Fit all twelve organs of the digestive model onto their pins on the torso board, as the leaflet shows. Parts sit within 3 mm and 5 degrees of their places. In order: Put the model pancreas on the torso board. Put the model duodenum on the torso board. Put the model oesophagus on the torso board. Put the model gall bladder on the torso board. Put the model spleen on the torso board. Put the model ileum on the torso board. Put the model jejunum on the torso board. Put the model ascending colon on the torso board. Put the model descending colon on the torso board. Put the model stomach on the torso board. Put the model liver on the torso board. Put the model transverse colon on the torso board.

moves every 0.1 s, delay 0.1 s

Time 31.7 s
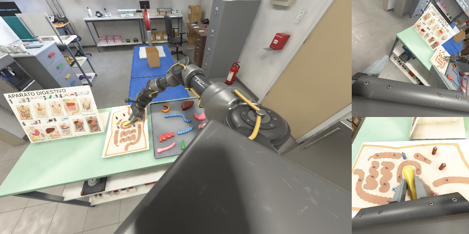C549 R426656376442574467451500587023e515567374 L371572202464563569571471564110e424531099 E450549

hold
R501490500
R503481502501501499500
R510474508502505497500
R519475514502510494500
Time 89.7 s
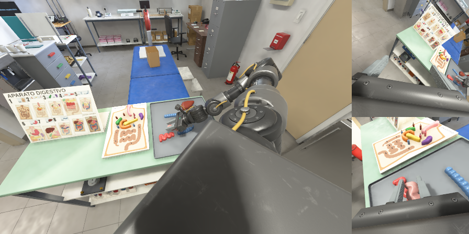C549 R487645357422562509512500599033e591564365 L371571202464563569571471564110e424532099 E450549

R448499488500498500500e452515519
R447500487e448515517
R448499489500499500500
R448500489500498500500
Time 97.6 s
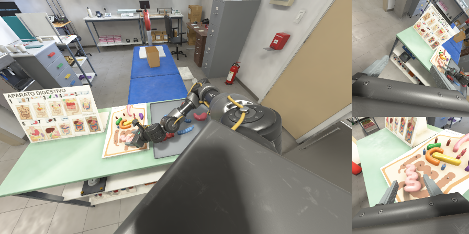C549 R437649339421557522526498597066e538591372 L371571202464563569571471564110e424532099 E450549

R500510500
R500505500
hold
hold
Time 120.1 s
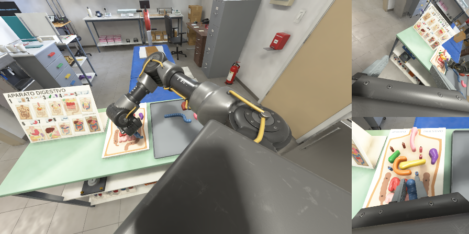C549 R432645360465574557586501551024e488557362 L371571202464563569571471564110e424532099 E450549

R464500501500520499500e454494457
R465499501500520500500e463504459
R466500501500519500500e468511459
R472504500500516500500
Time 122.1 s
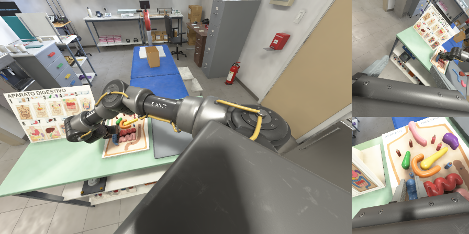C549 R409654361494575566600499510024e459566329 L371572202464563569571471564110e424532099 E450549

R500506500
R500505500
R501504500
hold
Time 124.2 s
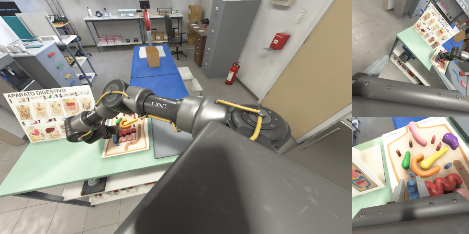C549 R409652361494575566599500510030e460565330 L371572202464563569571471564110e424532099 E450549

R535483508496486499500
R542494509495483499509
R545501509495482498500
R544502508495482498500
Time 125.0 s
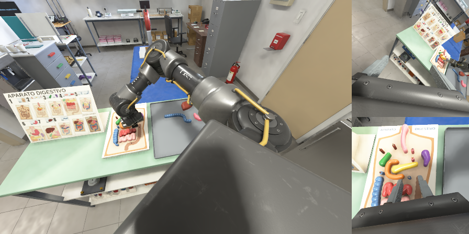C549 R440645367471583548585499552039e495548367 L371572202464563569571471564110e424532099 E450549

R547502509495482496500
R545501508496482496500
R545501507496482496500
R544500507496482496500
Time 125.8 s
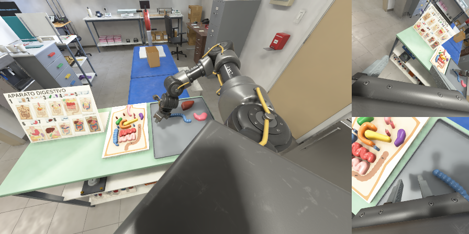C549 R478646373463590521548499588039e555553378 L371571202464563569571471564110e424532099 E450549

R546500508498482495500e549499487
R546501507498482495500
R546500508499482495500
R547501509499482495500
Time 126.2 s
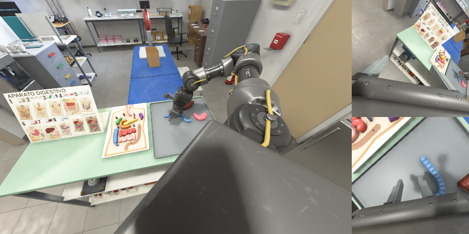C549 R498646376466594508524500597039e577553373 L371571202464563569571471564110e424532099 E450549

R547501509499482494500
R546501508500483494500
R538502507500486495500
R531505506500488496500
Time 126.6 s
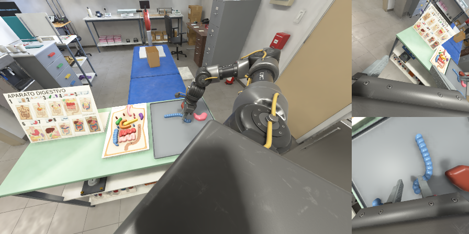C549 R517646380472596500498500600039e591555365 L371571202464563569571471564110e424532099 E450549

R520509504500492497500
R511511502500496498500
R504508501
R501503501501500500500
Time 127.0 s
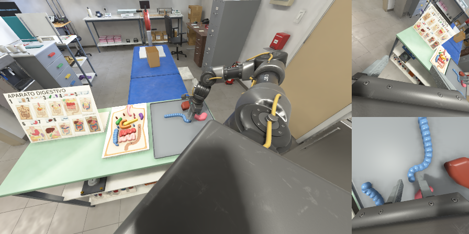C549 R527650381476597496486501599039e595556363 L371571202464563569571471564110e424532099 E450549

hold
hold
R500508499
R500516500499500500500
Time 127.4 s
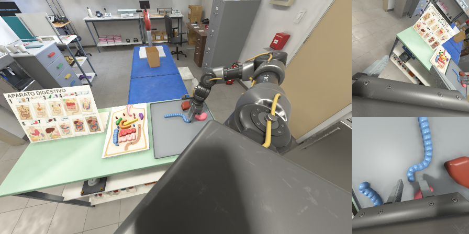C549 R527650382476597497486500599039e595556363 L371571202464563569571471564110e424532099 E450549

R500521500
R500519500
R500515500
R500510500
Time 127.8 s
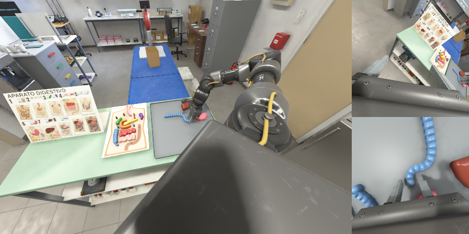C549 R527658382476597496485501599039e592557365 L371571202464563569571471564110e424532099 E450549

hold
R500501500
hold
R500500500500500500461
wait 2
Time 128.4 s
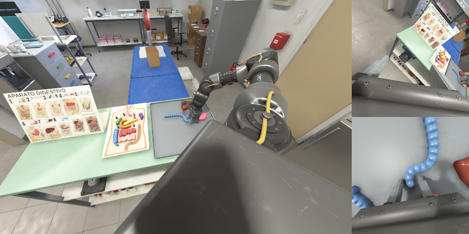C549 R527661382476597496486501599039e591557366 L371571202464563569571471564110e424532099 E450549

hold
hold
hold
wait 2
R500488500
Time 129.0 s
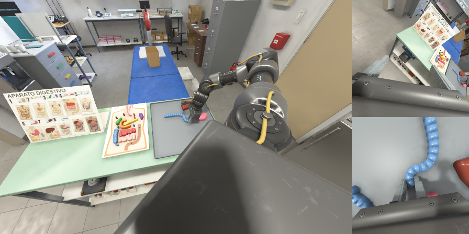C549 R527661382476597496486501599022e591557366 L371571202464563569571471564110e424532099 E450549

R499476499500501500500
R491465495500504500500
R482462490500508500500
R470472484500513500500
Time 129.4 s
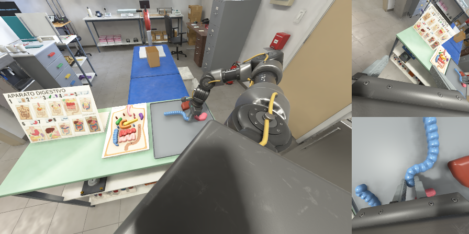C549 R526652381476597496488501599022e593556364 L371571202464563569571471564110e423532099 E450549

R461486480500517500500
R458496478500519500500
R458499478500519501500
R458500477500519501500
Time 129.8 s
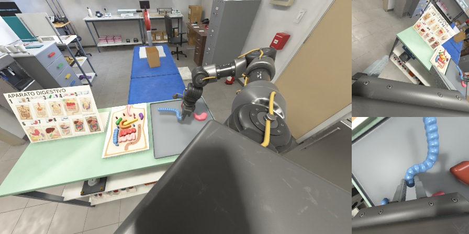C549 R512644373476597502511500599022e585554369 L371571202464563569571471564110e424532099 E450549

R459500477500519501500
R459499477500519500500
R459499477500519500500e434494514
R459500477500519500500
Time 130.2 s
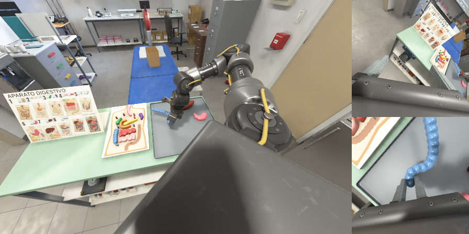C549 R494645364477597509538500593022e563553377 L371571202464563569571471564110e423532099 E450549

R459500478500519501500
R459499477500519501500
R460499477500519500500
R459499477500519500500
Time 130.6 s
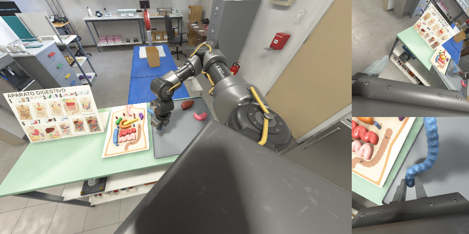C549 R477644354480597515562501579022e534551379 L371571202464563569571471564110e424532099 E450549

R459500477501519500500e430494481
R459500476501520500500e432494476
R460499477500520500500e438488472
R461499477500519500500e443490469
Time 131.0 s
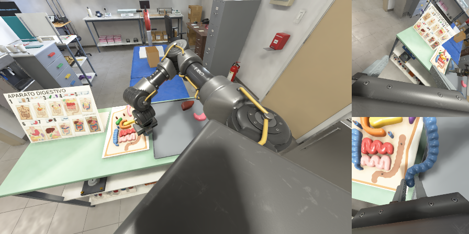C549 R460645344486597520581500558022e504550371 L371572202464563569571471564110e424532099 E450549

R460498478501519501500e447492466
R461500477500519501500e452491464
R462500478500518500500e457493464
R467502482500515500500e467501470
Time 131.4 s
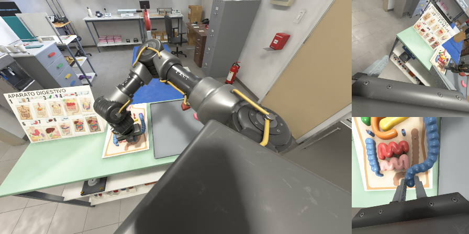C549 R443645335491597523594501533022e482546358 L371572202464563569571471564110e424532099 E450549

R477507486500511500500e478508479
R488511493501506501500e487510487
R496511498
R500508500500500500500
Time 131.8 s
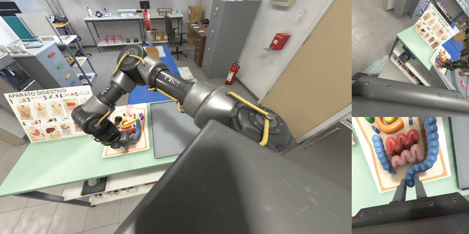C549 R433648329496597524599500516022e472548348 L371572203464563569571471564110e424532099 E450549

R500502501
hold
hold
R501500500
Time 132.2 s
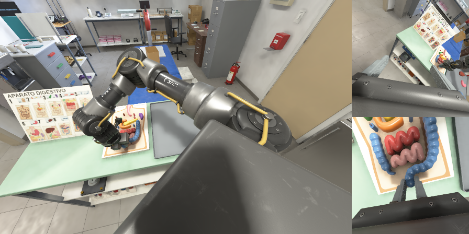C549 R432649329496597524599500516022e471549348 L371572202464563569571471564110e424532099 E450549

R501502500500501499500
R501504501
R500505501499501498500
R500506500
R500506500
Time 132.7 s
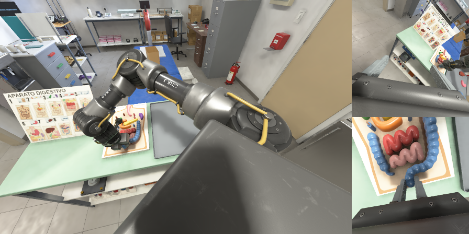C549 R432651329497597523599499515022e471550347 L371571202464563569571471564110e424532099 E450549

R501506500
R501505500
R500505500
R500505500
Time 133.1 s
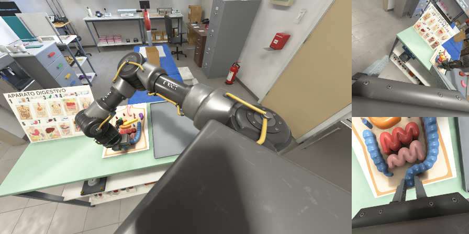C549 R432654329498597523599499515022e471553347 L371571202464563569571471564110e424532099 E450549

R500506500
R500506500
R501506500
R501505500
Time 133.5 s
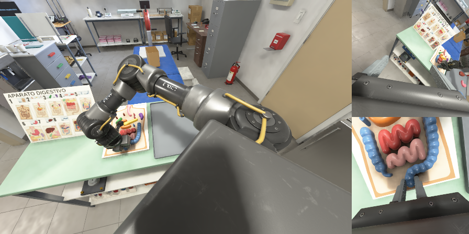C549 R432656329498597523599499515022e470554347 L371572202464563569571471564110e424532099 E450549

hold
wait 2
R500500500500500500500
hold
hold
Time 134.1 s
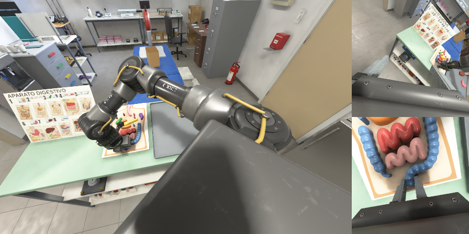C549 R432657329497597524599499515022e470555347 L371572202464563569571471564110e424532099 E450549

hold
R500500500500500500510
R500500500500500500505
hold
hold
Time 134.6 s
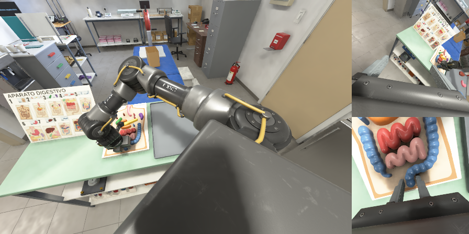C549 R432657329497597523599499515027e470555347 L371571202464563569571471564110e424532099 E450549

hold
hold
R501489500
R503478501
R515474508502498500500
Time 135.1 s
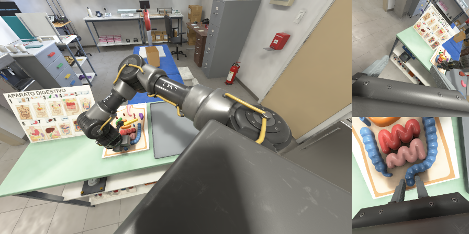C549 R432654329497597523599499515027e471554347 L371572202464563569571471564110e424532099 E450549

R530477516504496500500
R542485524506494501500
R548494527507493502540
R551499528508493502540e528495523
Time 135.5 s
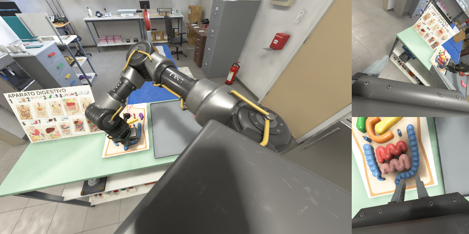C549 R446646336494595530598499522027e478547354 L371572203464563569571471564110e424532099 E450549

R549500527508493502540e528496521
R549499527508492502540e529497520
R550499526508492502540e526493516
R550499527508493502531e526495515
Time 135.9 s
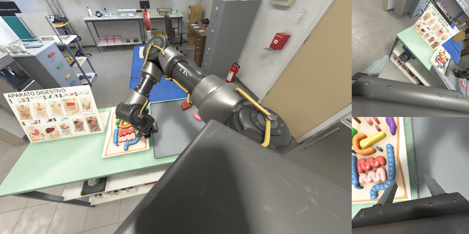C549 R466646348487591539595500533080e490545364 L371572202464563569571471564110e424532099 E450549

R550500527508493503500e533502518
R549499527507493503500
R548499525507493503500
R542500522507494503500e564519521
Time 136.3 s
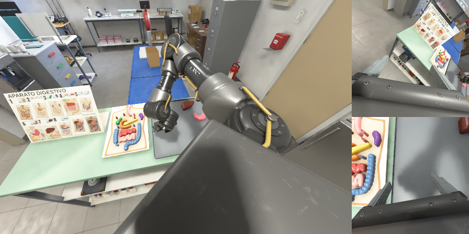C549 R487646359478586547591500542103e506545372 L371572202464563569571471564110e424532099 E450549

R535500518505495503500e580521518 Le500501499
R531500516504495502500e602520511
R527501514504495502500e614523499
R523499511503496503500
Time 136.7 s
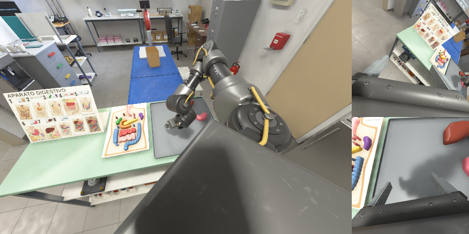C549 R502645366472581551587499549103e539553379 L371571202464563569571471564110e424532099 E450549

R520499509503497503500
R520497510503497502500
R519496512503496502500
R520496514503495503500
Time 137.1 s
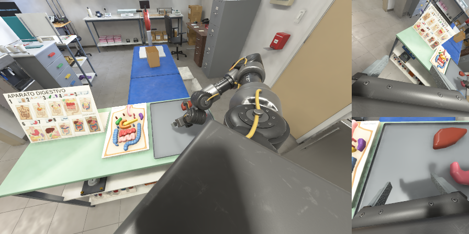C549 R511646370468579553585499553103e581561370 L371571202464563569571471564110e423532099 E450549

R523495516504495504500
R525496516505495505500
R529497518505495505500
R537498522505493506500
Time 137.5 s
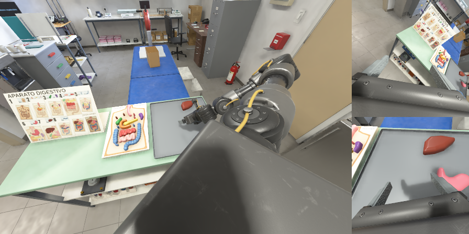C549 R522645377462574555582499558103e602557358 L371571202464563569571471564110e423532099 E450549

R544497525506492506500
R548497525507492506500
R545500523506493506500
R536504519505494505500
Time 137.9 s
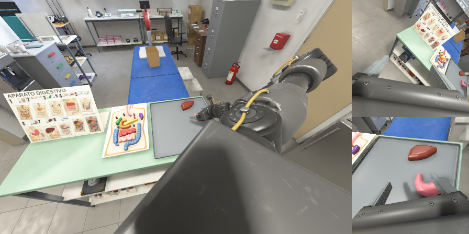C549 R540644387451566557575500566103e614549346 L371571203464563569571471564110e423532099 E450549

R525508514503496503500
R514512508502498502500
R506512503501499501500
R502507501
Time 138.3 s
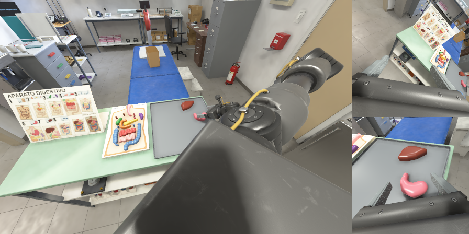C549 R550648392445562556571500570103e615548344 L371571202464563569571471564110e424532099 E450549

hold
hold
hold
R499508500e490504511
R499517499e484510519
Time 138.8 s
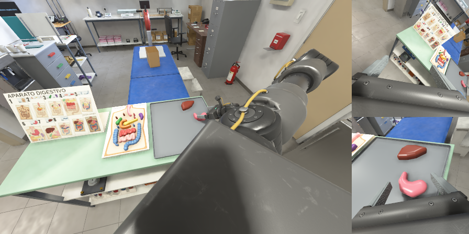C549 R550649392445561556571500570103e614549346 L371571202464563569571471564110e424532099 E450549

R500522499e482515519
R500520500e485515517
R500516500e487513513
R500511499
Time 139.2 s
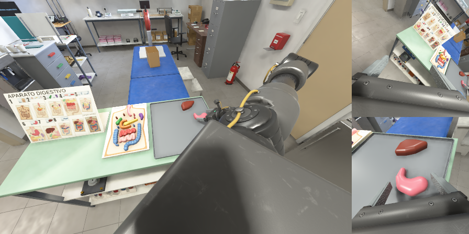C549 R550657392445561556571500570103e607555353 L371572202464563569571471564110e424532098 E450549

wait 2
R500500500
R500500500500500500460
R500500500500500500460
R500500500500500500460
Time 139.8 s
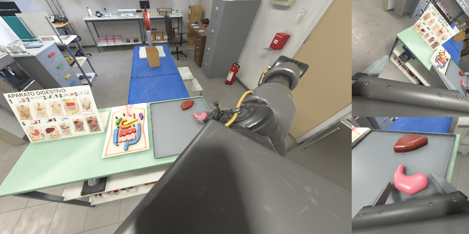C549 R550659392445561556571500570103e605557355 L371571202464563569571471564110e424532099 E450549

hold
R500500500500500500460
R500500500500500500490
R500500500500500500490
R500500500500500500490
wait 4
R500489500
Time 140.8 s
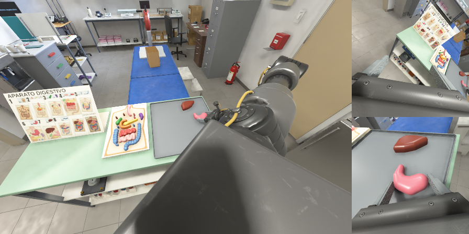C549 R550659392445561557571500570087e605557355 L371572202464563569571471564110e424532099 E450549

R498476500e512478489 Le500500500
R489462500500498500500e515470484
R477457498500494500500
R461465498500490500500
